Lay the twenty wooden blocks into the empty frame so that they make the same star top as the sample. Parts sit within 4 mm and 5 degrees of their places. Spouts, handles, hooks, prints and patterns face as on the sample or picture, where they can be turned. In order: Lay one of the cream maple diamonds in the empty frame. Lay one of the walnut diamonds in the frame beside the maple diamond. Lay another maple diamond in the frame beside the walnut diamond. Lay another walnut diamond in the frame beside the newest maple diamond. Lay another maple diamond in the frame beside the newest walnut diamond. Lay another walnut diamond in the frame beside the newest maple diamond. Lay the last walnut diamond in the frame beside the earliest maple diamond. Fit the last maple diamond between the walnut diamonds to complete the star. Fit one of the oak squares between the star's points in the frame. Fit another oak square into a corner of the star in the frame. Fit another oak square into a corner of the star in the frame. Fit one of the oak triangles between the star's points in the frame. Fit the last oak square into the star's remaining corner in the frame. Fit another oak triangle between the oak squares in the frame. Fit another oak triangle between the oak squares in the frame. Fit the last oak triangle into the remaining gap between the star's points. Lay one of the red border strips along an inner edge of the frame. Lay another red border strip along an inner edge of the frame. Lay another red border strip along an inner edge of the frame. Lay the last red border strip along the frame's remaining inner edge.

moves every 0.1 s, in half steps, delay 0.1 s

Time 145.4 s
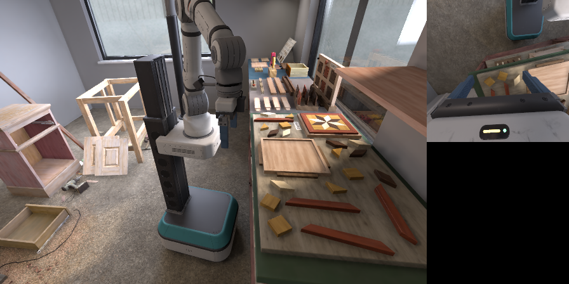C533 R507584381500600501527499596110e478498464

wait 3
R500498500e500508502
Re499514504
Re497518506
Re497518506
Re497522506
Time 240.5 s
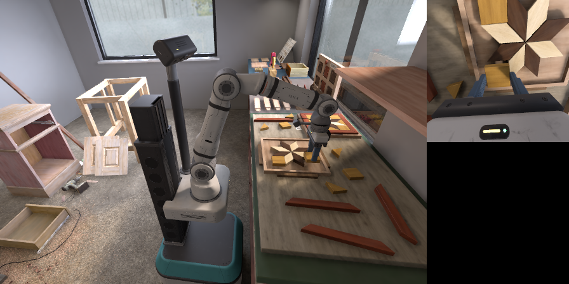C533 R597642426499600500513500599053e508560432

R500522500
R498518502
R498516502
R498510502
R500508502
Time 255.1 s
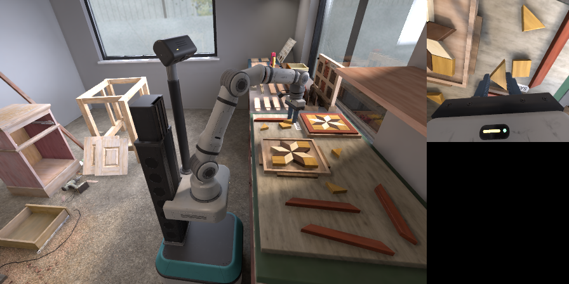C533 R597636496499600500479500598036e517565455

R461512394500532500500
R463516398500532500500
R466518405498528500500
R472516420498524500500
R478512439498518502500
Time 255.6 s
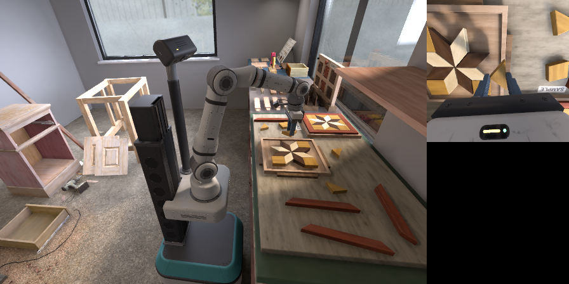C533 R588640470499600500505500600036e504559443

R487506462500512502500
R494504483
R499500496
hold
hold
hold
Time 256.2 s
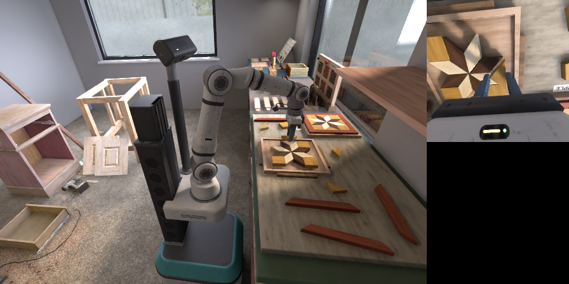C533 R585641464498600500512500599036e500558440

R500508500
R498518500498502498500
R500524500
R500522500
R500518500
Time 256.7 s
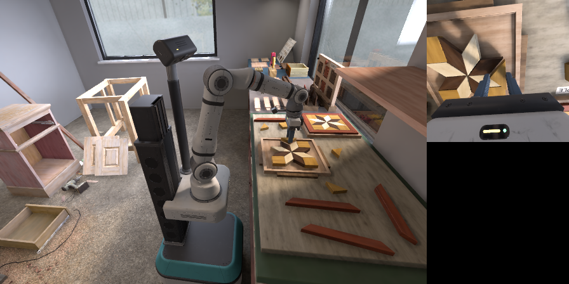C533 R585644464499600499513501599036e500558440

R498516498
R498510498
R500508498
hold
hold
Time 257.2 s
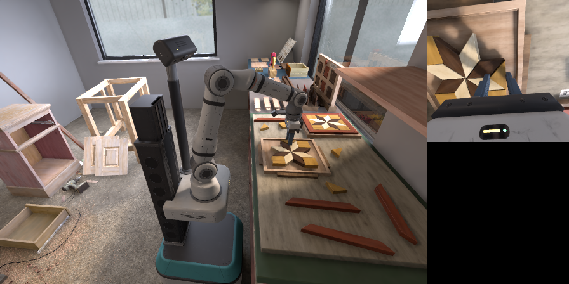C533 R585648463499600499513501599036e501558441

hold
R500500500500500500510
R500500500500500500507
hold
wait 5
R498488500
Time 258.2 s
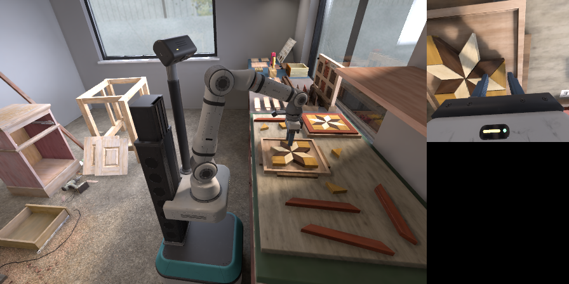C533 R585648463499600499513501599043e501558441

R500476502500500500525
R504474519500496500500
R507480539500494500500
R515482567500490500500
R519480587500486500500
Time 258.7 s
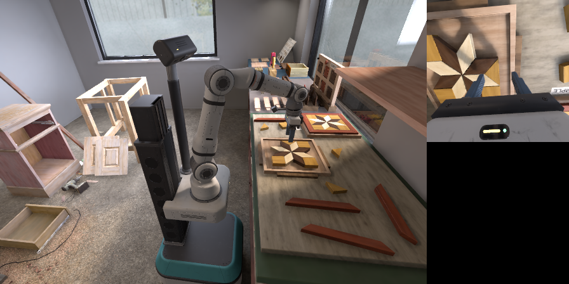C533 R586643468499600499510501599066e501558441

R524482606500482500500
R523488614500482500500
R525498618502482500500
R525508616502482500500
R524516610502482500500
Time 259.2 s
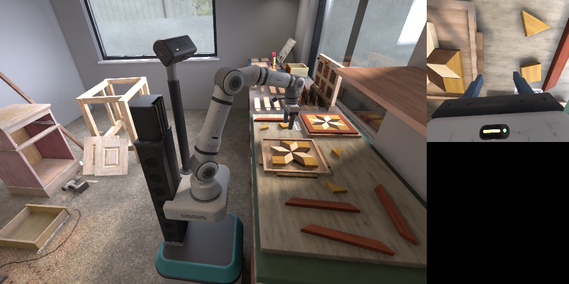C533 R592640495499600499495501600068e511562451

R521520602500484500500
R518520581500488500500
R513516556500490500500
R507508527
hold
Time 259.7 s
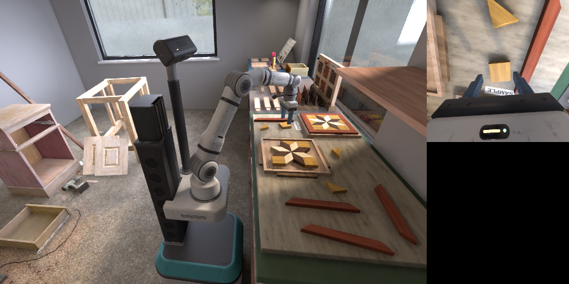C533 R596644516499600498483501599068e522570464

hold
R500498500
hold
R500506500502500500500
R500520500
R500528500
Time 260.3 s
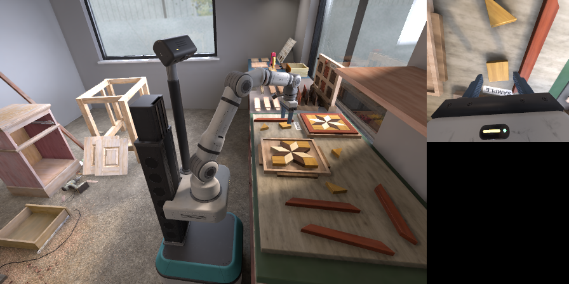C533 R597645517499600499483501599068e522570465

R500530500
R498522500
R498514500
R500506500
R500502500
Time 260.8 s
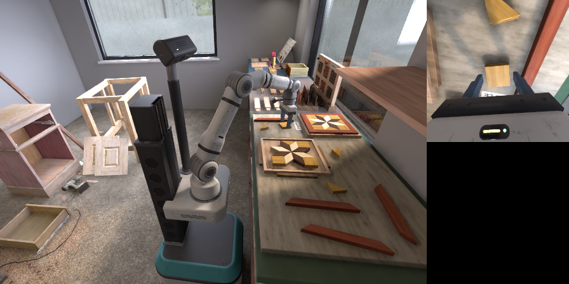C533 R596651516499600500483500599068e523571465

hold
hold
hold
R500500500500500500460
R500500500500500500460
R500500500500500500460
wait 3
R500498500500500500460
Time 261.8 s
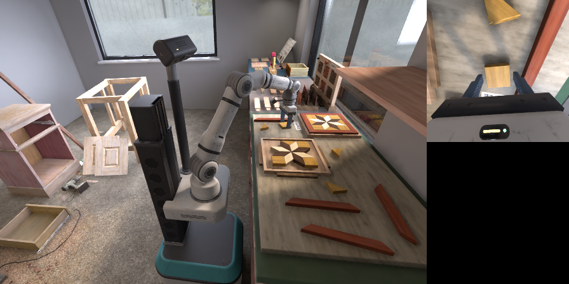C533 R596651516499600500483500599065e523571465

R500498500500500500460
R500500500500500500490
R500500500500500500490
R500488500500500500490
R500466500
R495448491500496500500
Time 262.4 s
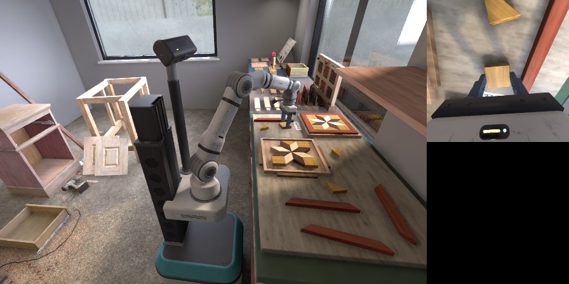C533 R597651516499600499483500599053e523571465

R487442476500486500500
R475448456500470500500
R466460437500456500500
R458474420500446500500
R451480409500438500500
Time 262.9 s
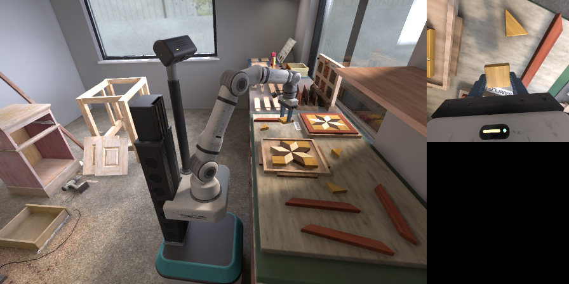C533 R592638509499600500465500594053e516565459

R448486404500434500500
R448492404498434500500
R450502405498434500500
R450510407498432500500
R451516409500434500500
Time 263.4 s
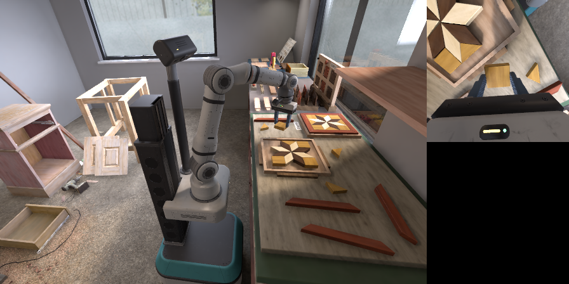C533 R580636485499600500421500561053e499558445

R453520413500438500500
R459518426498448500500
R469516444498462500500
R482510467498476500500
R492504485
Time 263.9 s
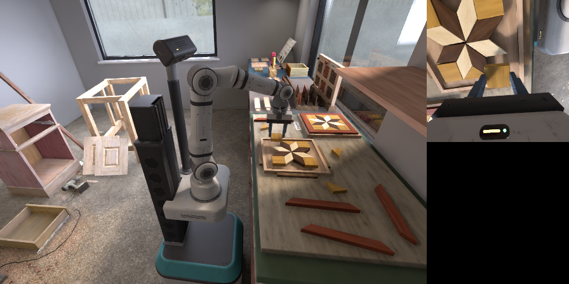C533 R569640466500600500402500517053e485555437

R498500498500496500500
hold
hold
R500508500
R500518500498500502500
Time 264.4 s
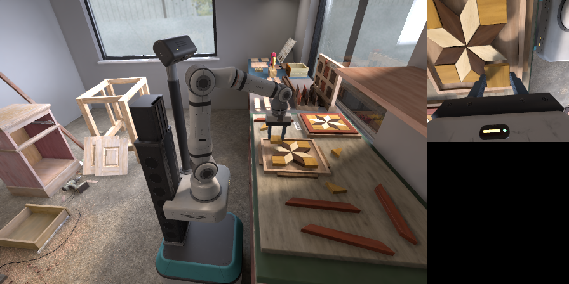C533 R568641464500600500401500512053e484555436

R500524498
R500522500
R500518498
R500514498
R500510498
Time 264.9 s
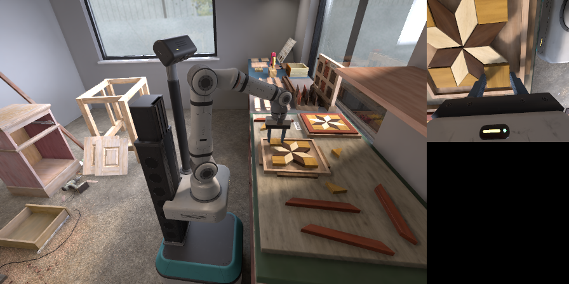C533 R568646464499600499401499512053e486556437

R500506498
R500504500
hold
hold
hold
